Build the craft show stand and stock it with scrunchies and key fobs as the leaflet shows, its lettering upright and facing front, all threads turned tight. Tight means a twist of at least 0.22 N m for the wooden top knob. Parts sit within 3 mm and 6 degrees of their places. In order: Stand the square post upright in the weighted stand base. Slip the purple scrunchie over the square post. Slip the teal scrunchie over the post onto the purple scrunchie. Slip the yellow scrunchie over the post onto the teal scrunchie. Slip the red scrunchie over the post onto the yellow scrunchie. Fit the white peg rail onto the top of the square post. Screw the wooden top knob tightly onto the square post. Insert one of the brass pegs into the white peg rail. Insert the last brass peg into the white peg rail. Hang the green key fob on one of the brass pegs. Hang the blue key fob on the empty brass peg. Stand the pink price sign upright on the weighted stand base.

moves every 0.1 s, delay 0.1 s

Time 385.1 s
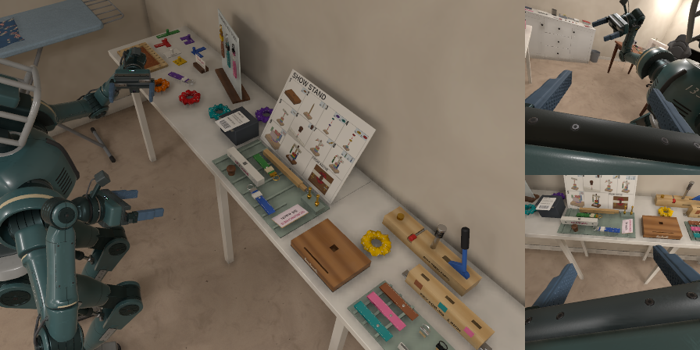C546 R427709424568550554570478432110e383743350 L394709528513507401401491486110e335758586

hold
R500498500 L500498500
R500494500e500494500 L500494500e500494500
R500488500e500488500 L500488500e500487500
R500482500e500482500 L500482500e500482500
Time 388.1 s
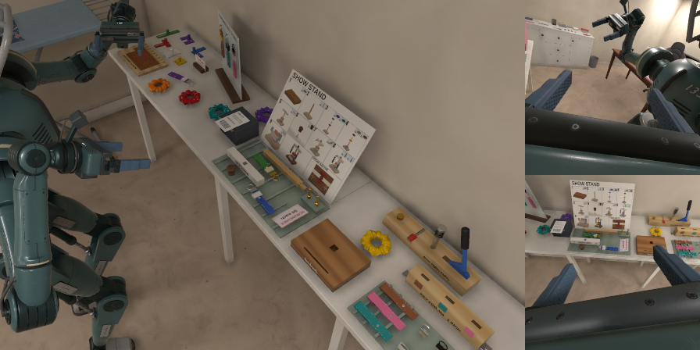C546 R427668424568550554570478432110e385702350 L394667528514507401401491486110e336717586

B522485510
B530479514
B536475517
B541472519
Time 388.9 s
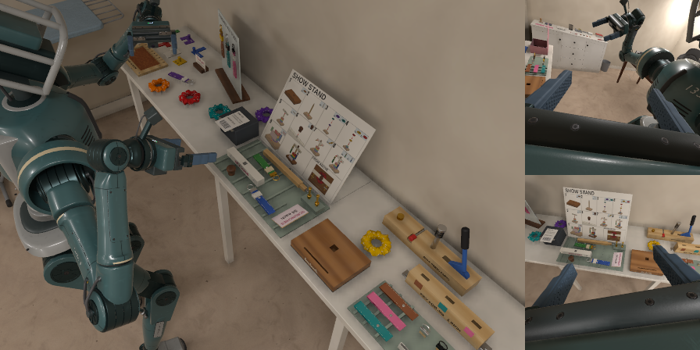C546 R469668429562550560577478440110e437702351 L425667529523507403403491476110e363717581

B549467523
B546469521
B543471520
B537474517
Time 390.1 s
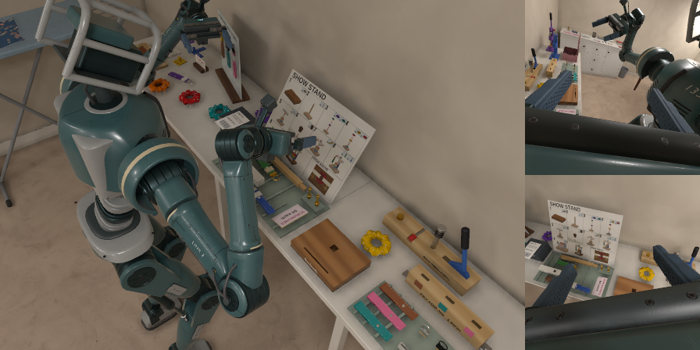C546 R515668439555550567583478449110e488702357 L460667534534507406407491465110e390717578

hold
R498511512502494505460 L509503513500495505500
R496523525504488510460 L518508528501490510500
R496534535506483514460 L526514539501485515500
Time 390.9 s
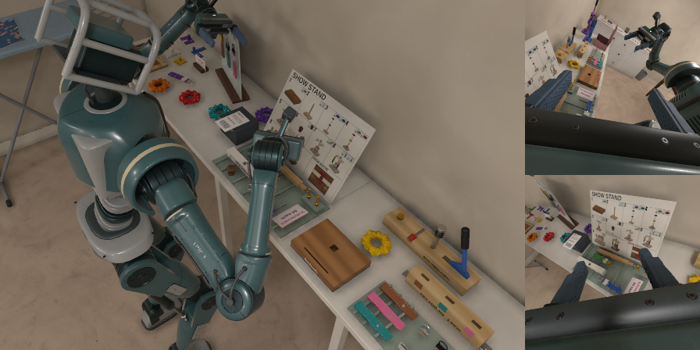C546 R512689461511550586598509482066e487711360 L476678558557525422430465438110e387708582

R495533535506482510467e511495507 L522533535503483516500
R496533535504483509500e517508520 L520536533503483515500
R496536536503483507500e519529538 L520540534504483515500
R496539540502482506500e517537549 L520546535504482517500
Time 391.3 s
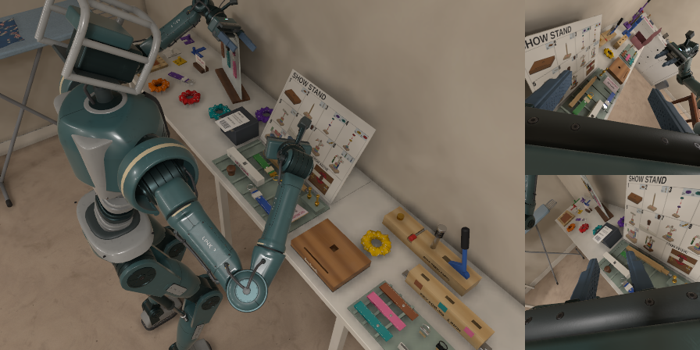C546 R511705477480543588596525510030e493717370 L486694573567543440459454421110e388705583

R496541541500482505500e515532553 L518550533505481517500
R495543541497483502500e513525554 L515552531506480516500
R496545541495484499500 L513555529507480516500
R498544540494486496500 L512556526508481515500
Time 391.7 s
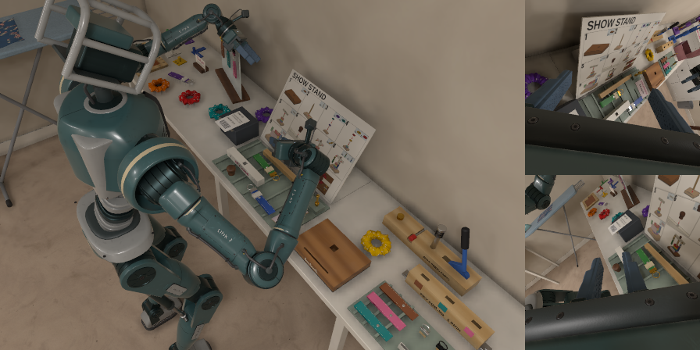C546 R509724495454543578588531535029e500729394 L493716588567565464496455411110e391705583

R499545539492487492500 L510557523509482514500
R499546539491488488500 L508557520510482514500
R500547540490490484500 L507559519511482514500
R501548540489491480500 L506559516512482513500
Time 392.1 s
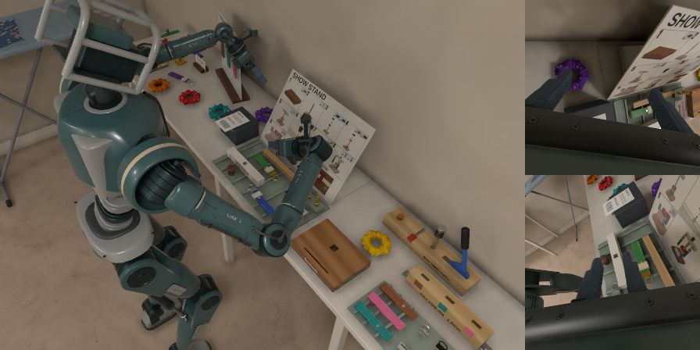C546 R509744512447558561584525549029e504729417 L498742598557582492530471409110e396708580

R502547539489492477500 L505558512513483512500
R503543536490493476500 L504553509513485510500
R504533528493495480500 L504540505511489507500
R503521518495498486500 L503526502508493505500
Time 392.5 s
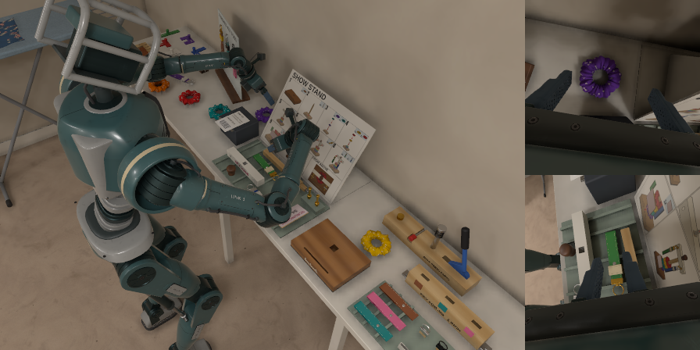C546 R511764528463582544582506557029e503725436 L499766603541589520554494416110e405713575

R502509508498500493500 L501512500
R501502502500500497500 L500503500
hold
hold
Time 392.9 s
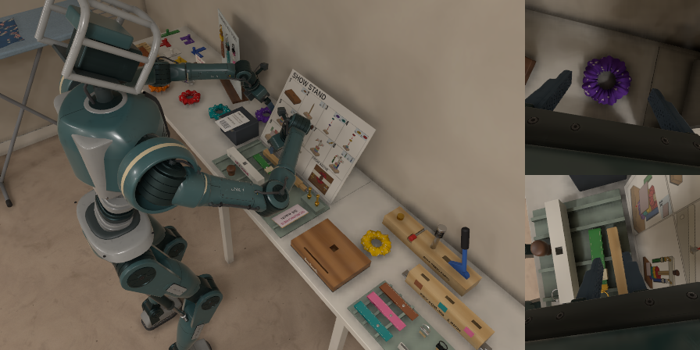C546 R512767531471587540581500559029e503724439 L500771603537589526557500418110e407714574

R502512500500501501500
R503524500
R501528501500501500500
R500525503
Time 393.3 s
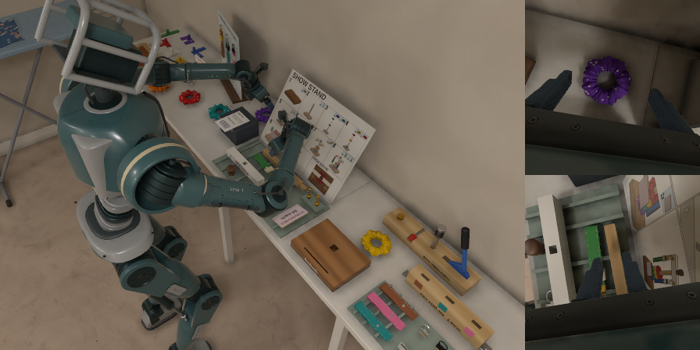C546 R512774531471587541582500558029e501726439 L500771603537589526557500418110e407714574

R498522504500501500500
R497518504e491508507
R498510503
hold
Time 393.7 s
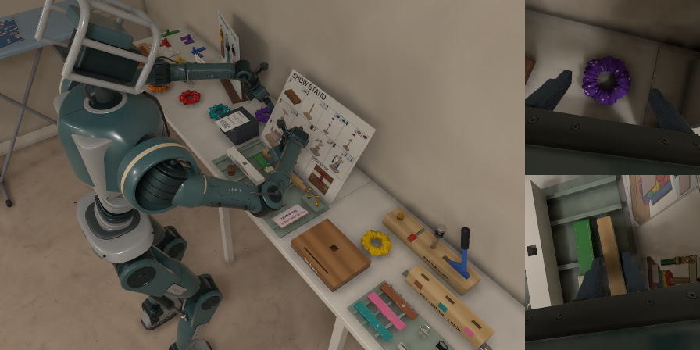C546 R512783533471587541582500557029e498729442 L500771603537589526557500418110e407714574

hold
R501500500500500500471
hold
R500500500
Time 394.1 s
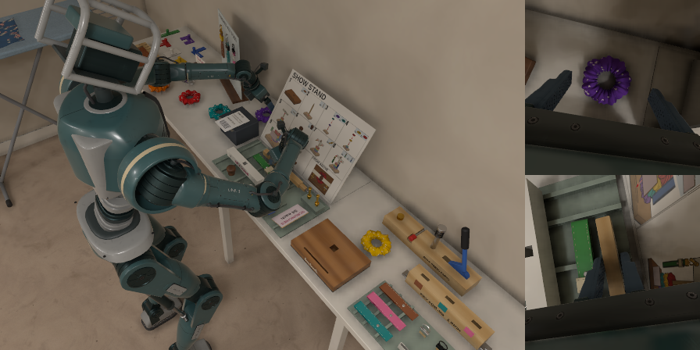C546 R512783533471587541582500557020e498729442 L500771603537589526557500418110e407714574

hold
hold
hold
R500485500
R499469500501501502500
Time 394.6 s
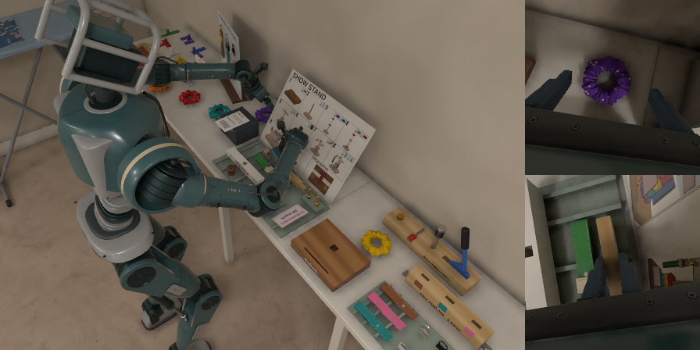C546 R512779533471586541582500557019e498729442 L500771603537589526557500418110e407714574

R497455502504505507500
R493446505508509513500
R491439506510513518500
R491438505512515522500
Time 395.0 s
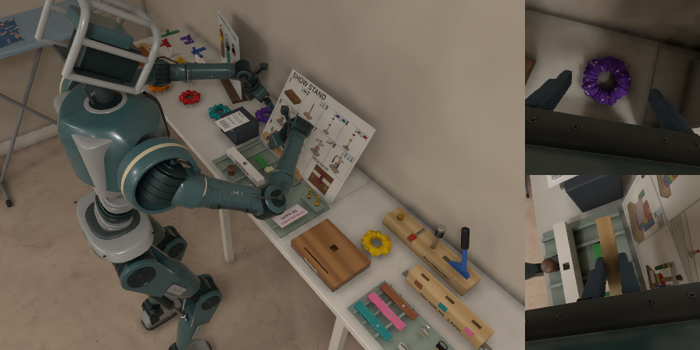C546 R508758535464576554588509546019e502727436 L500771603537589526557500418110e407714574

R495439504513517524500
R500445502512518524500
R505449500512518525500e493513486
R509455498512518525500
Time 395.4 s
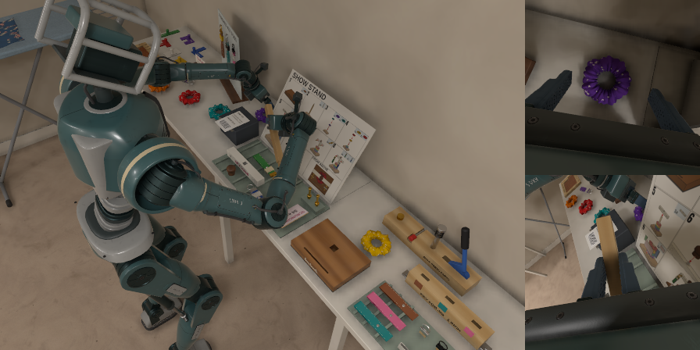C546 R507733537459548578590535526019e501731429 L500771603537589526557500418110e407714574

R514462494511518525500
R518467490510519525500
R522473487510519526500
R525478484510518526500
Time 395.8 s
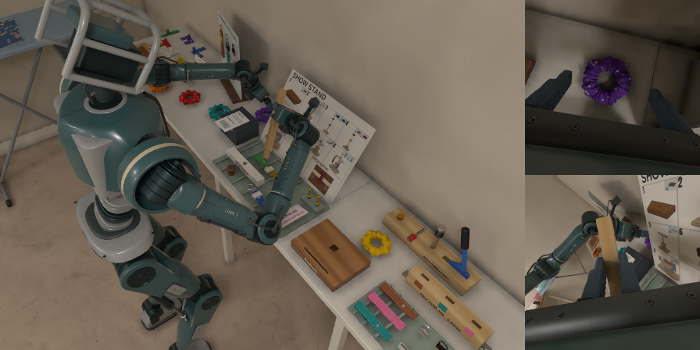C546 R514718533471519594576564510019e496737421 L500771603537589526557500418110e407714574

R529484480509518526500
R531489477509518526500
R532495473509518525500
R534500469509517526500
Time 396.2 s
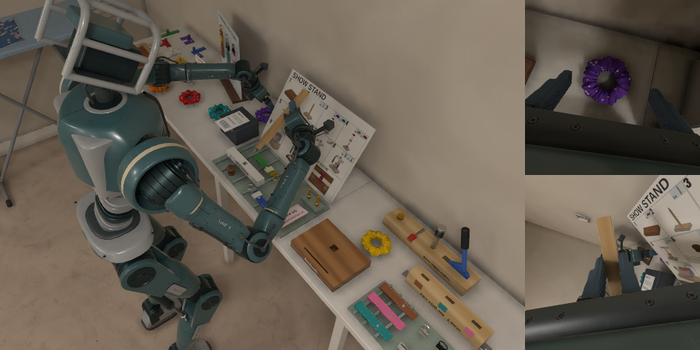C546 R527713523495498600547588504019e489744412 L500771603537589526557500418110e407714574

R535505466509517526500e478514481
R534509464509517526500
R534513460509517527500
R533516458510517527500
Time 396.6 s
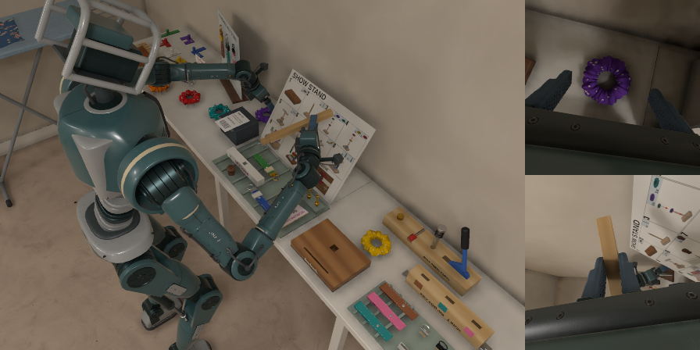C546 R542716507524488596510599510019e479749402 L500771603537589526557500418110e407714574

R532519455510516526500
R529522454510516526500e481503477
R527525452510516527500e480502477
R524526451510515527500e477504485
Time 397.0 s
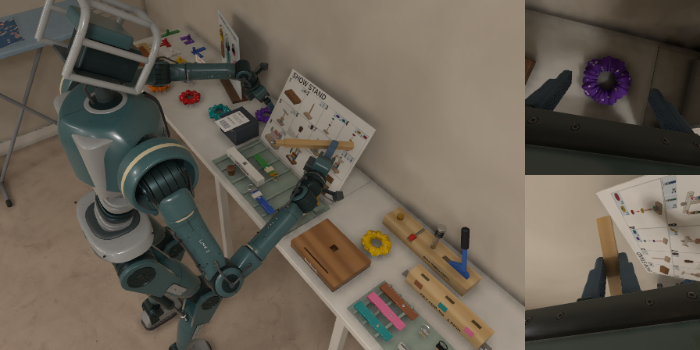C546 R555726486552489585475593528019e470750392 L500771603537589526557500418110e407714574

R521526451510514527500
R517528451511515528500 L500500500
R513530452511515528500
R509531453510514528500
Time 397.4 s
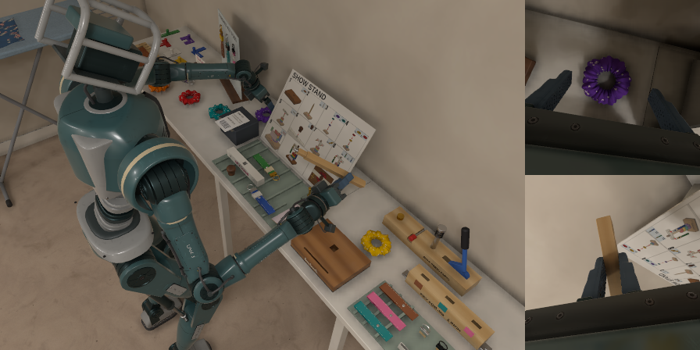C546 R563737465572502570449570550019e456755395 L500771603537589526557500418110e407714574

R503530455510514528500
R498529458511514529500e480507519
R493527463511513529500
R489524466510512529500
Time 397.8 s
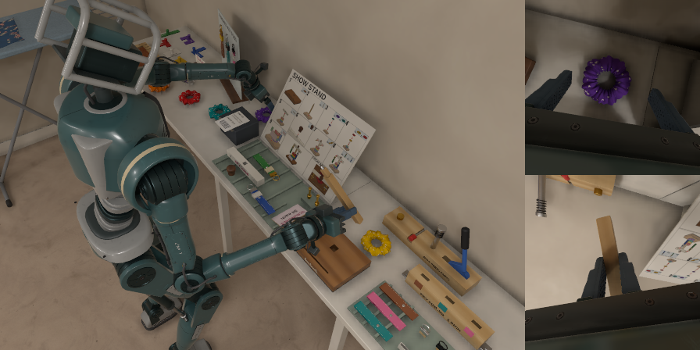C546 R563749446579525556439535571019e447759403 L500771603537589526557500418110e407714574

R484522470509511529500
R481520476509510528500
R485523485506507519500
R492524493503503510500e493500499
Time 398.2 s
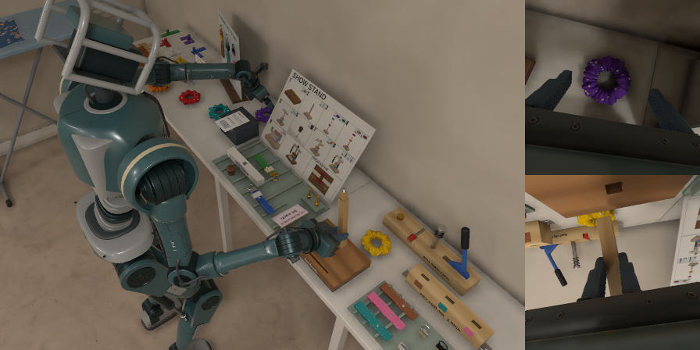C546 R556759435573548549443503582019e444760407 L500771603537589526557500418110e407714574

R496516498501501504500
R499505500
R500501501500500500500
hold
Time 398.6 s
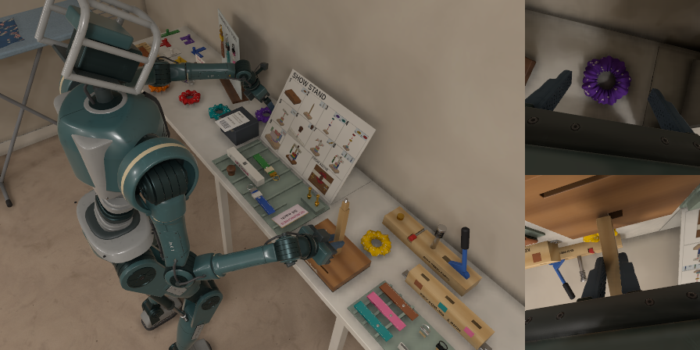C546 R555764435571550549444500583019e442759406 L500771603537589526557500418110e407714574

hold
R500499500
R500498500
hold
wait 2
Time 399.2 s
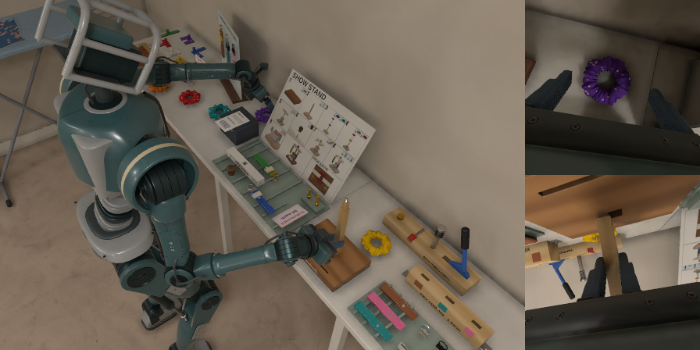C546 R555763435571550549443500583019e443759406 L500771603537589526557500418110e407714574

R499500501
R499500504
R499500506500499500500
R499500506
R499501505500499500500
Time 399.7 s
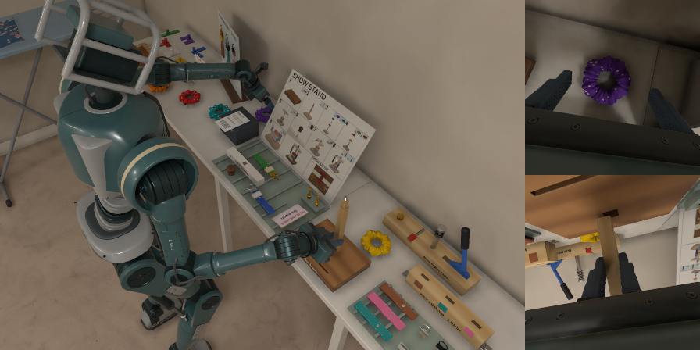C546 R555763437571550550443500582019e442760407 L500771603537589526557500418110e407714574

R499501506
R499501506499499500500
R499501505
R499502503
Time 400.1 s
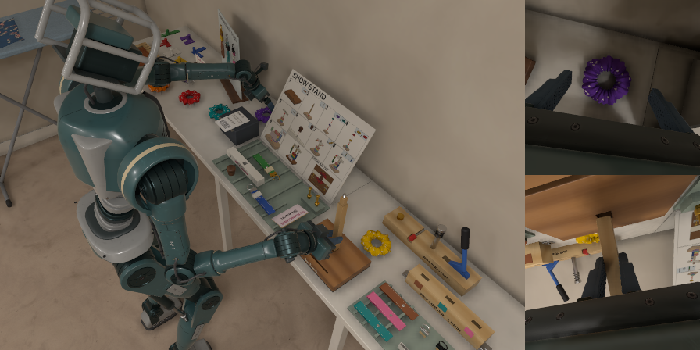C546 R554764439570551550442501581019e442760408 L500771603537589526557500418110e407714574

R499504501
R500506500
R500506499
R500508500
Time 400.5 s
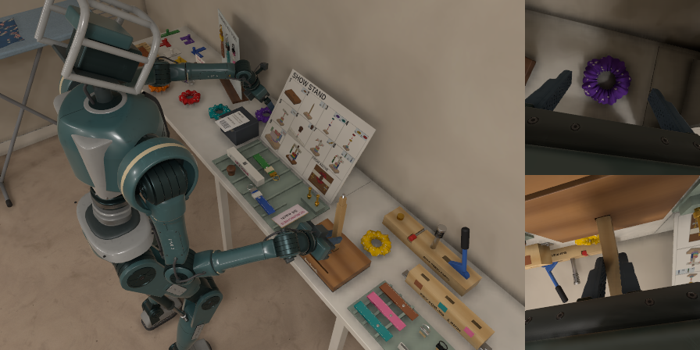C546 R554766439570550550442501581019e441760408 L500771603537589526557500418110e407714574

R501507501
R500505500
R500505500
R500506500
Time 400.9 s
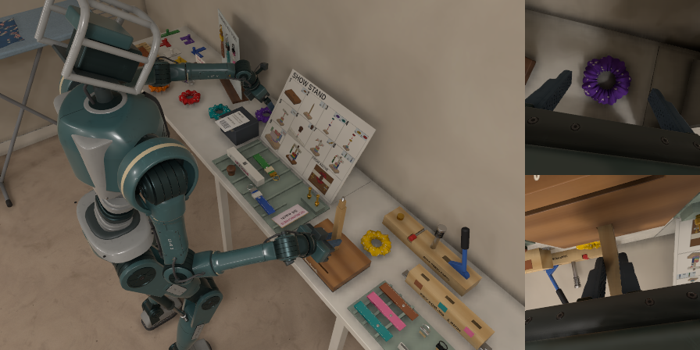C546 R554769439570551550442501581019e441760409 L500771603537589526557500418110e407714574

R500505500
R500505500
R500506500
hold
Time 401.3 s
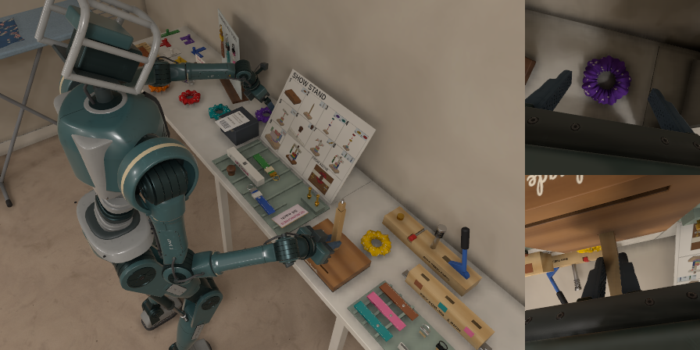C546 R554771439570550550442501581019e440760409 L500771603537589526557500418110e407714574

hold
R500500500
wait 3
R500500500500500500521
hold
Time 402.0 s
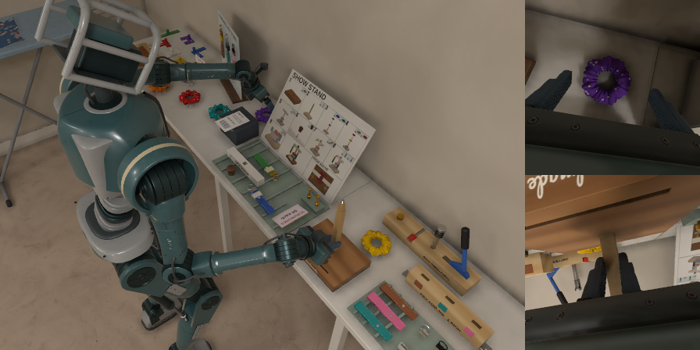C546 R554771439570550550442501581019e440760409 L500771603537589526557500418110e407714574

hold
hold
hold
hold
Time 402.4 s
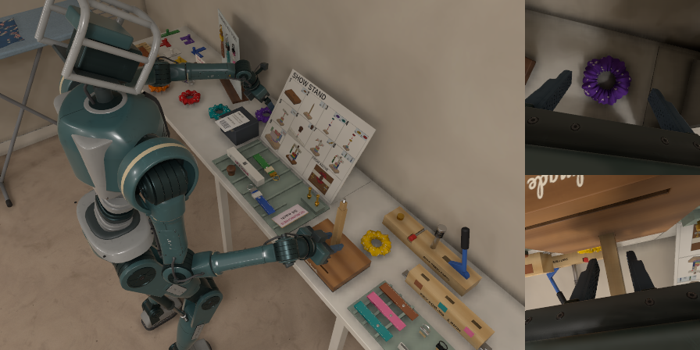C546 R554771439570550550442501581040e440760409 L500771603537589526557500418110e407714574

hold
R492498494 L500508502500499500500
R482495486 L499519504
R474491475 L500526505
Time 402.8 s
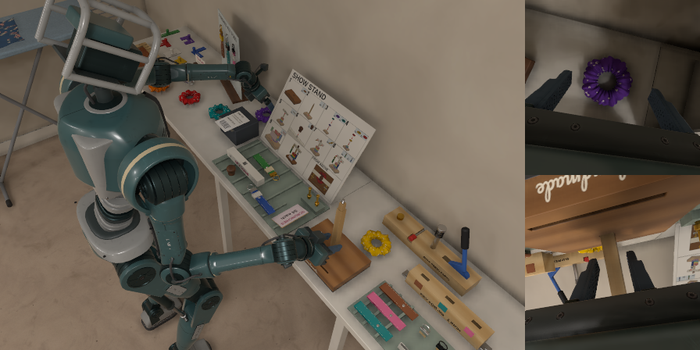C546 R550770436570550550442501581040e436759407 L500775604537589526558500419110e407715573

R471488465 L502525505
R474489464e474491474 L503523504500499500500
R481491469 L504519503
R489495480 L503513502
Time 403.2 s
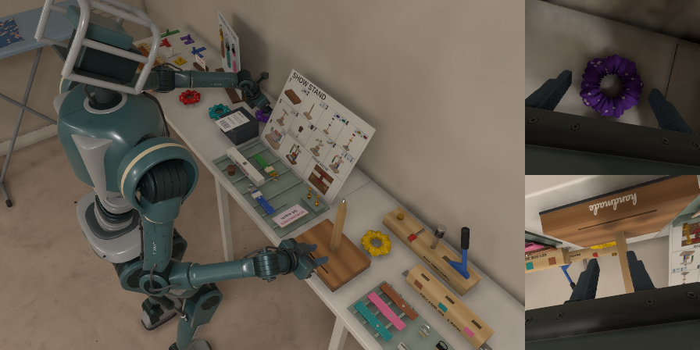C546 R539765422570550550442500581040e426756397 L501785606537589526559500419110e412718569

R496498493500500499500
hold
L500500501500500500473
hold
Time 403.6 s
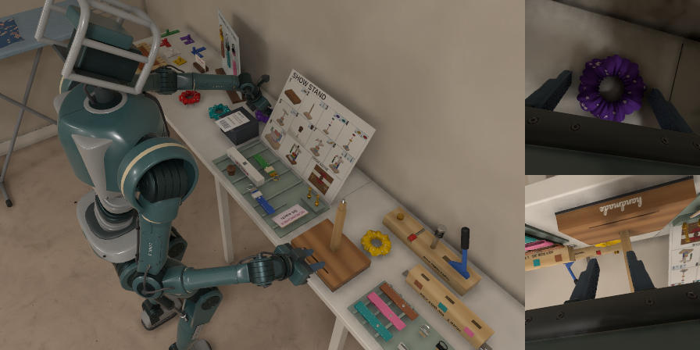C546 R538765420571550550442501581040e424755396 L501786606537589526559500419107e413718568

L500499500
hold
hold
L500493500
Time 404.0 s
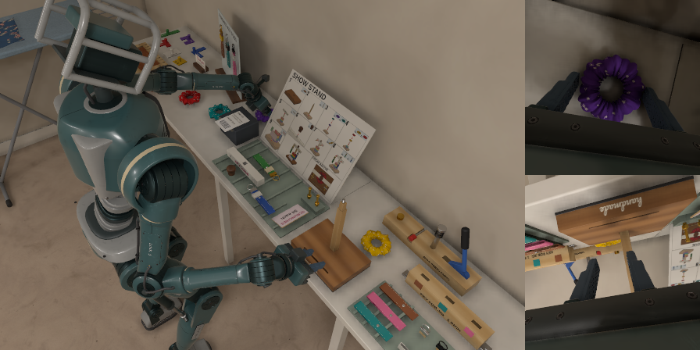C546 R538765420571550550442501581040e424755396 L501786606537589526559500419088e413718568

L500483500
L500478500
L500479500
L500485500
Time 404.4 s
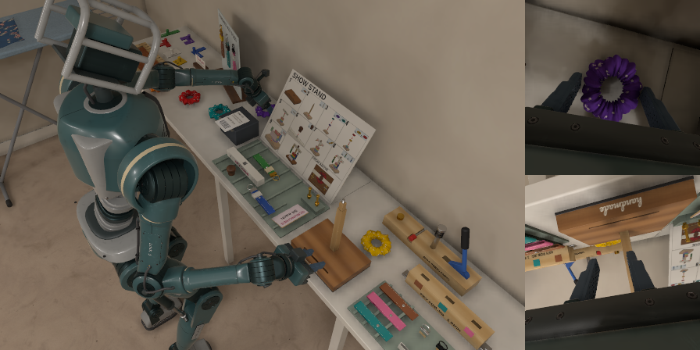C546 R538765420571550550442501581040e424755396 L501778606537589527559500419084e410715571

L500493500
hold
hold
hold
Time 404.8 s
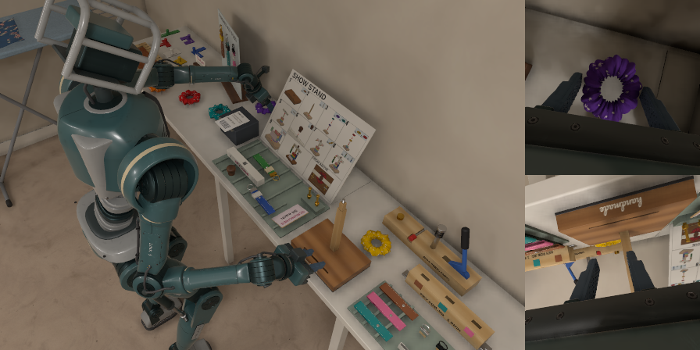C546 R538765420571550550442501581040e424755396 L501776606537589526559500419083e410715571

hold
hold
R501501500
hold
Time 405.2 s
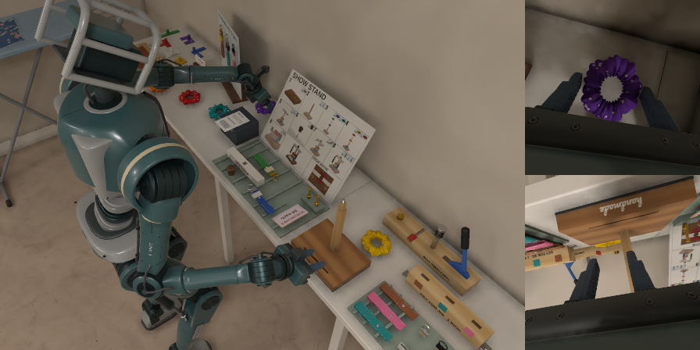C546 R538765420571550550442501581040e425756396 L501776606537589526559500419083e410715571

hold
L496485501500504499500
L492467500500508498500
L489452494500512498500
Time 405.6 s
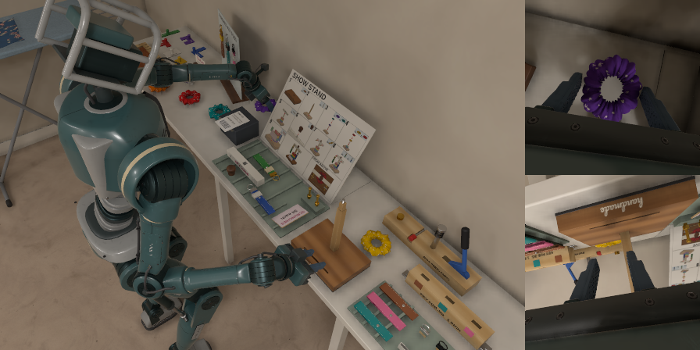C546 R538765420571550550442501581040e425756396 L500769606539589524554499416083e406713575

L488446484500515498500
L488450470500518498500
L488457457500520498500
L491471446500519499500
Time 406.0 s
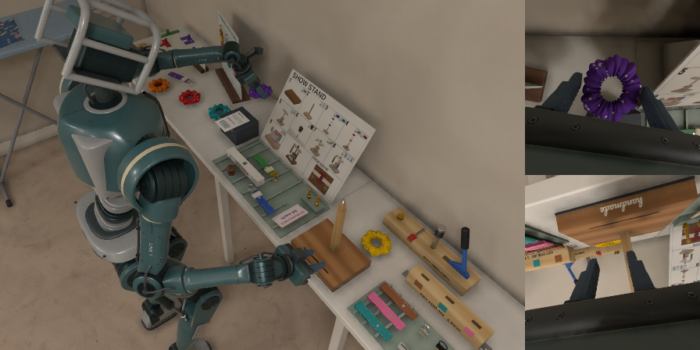C546 R538765420571550550442501581040e425756396 L494748594547587513530498405083e394707581

L494484438500518499500
L497496434501516500500
L498504435501514500500
L499511435500513500500
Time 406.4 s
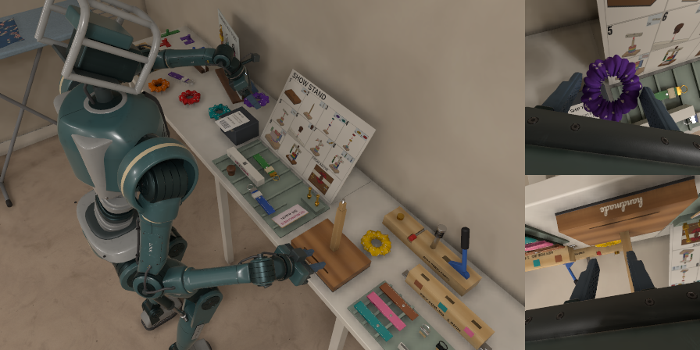C546 R538765420571550550442501581040e425756396 L493744567550586503507500400083e393708581

L500514439500512500500
L501513451500509500500
L501509467500506501500
L500506482
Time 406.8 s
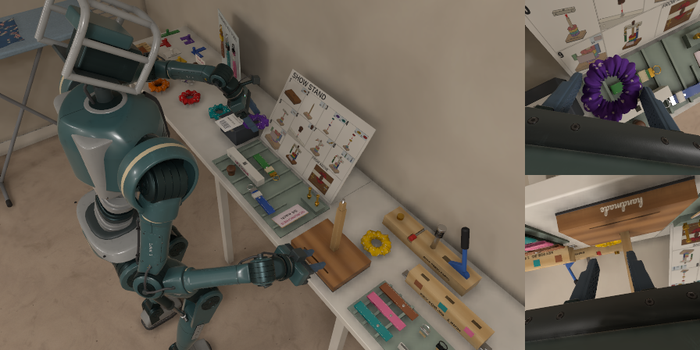C546 R538765420571550550442501581040e425756396 L493749545550587496493500400083e398712578

L500502494
hold
hold
hold
B500497500
